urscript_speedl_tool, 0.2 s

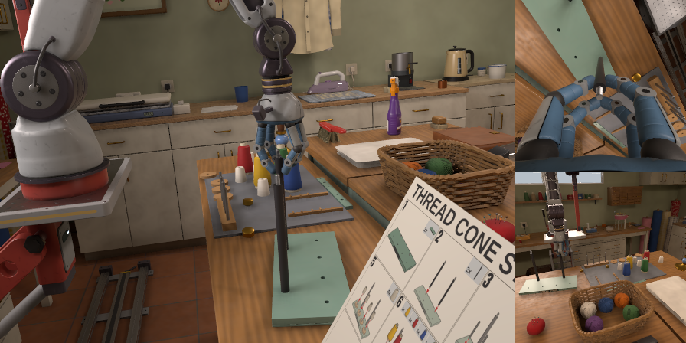R 33 258 949, 1 100 0, -88 1 48, 9, tips 18 -13 146, 18 13 146, -18 5 143, -18 -5 143. Base. Camera 458, -2 27 96, 100 8 0

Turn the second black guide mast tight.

speedl(in_tool([0.009, -0.038, 0.001, -0.01, 0.02, 2.09]), a=5)
rq_move(255)
set_thumb([-0.001, -0.008, 0.008])
set_index([0.000, 0.007, 0.007])
set_middle([0.000, 0.011, 0.010])
set_ring([0.000, -0.012, 0.010])
set_base([0.000, 0.000, 0.00])
